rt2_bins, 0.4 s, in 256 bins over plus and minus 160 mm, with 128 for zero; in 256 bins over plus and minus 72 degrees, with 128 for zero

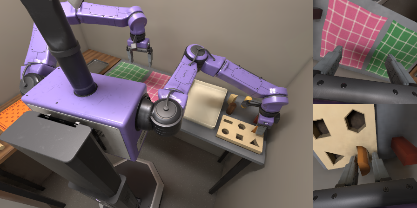R 304 -648 56, 0 -20 -98, 98 -18 4, 32. L 424 -18 233, 0 0 -100, 0 100 0, 94. Base. Camera -206 -308 693, 62 21 -76, 30 -95 -2

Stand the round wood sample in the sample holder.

0 129 128 145 128 128 128 168 128 128 128 128 128 128 0 128 128 128
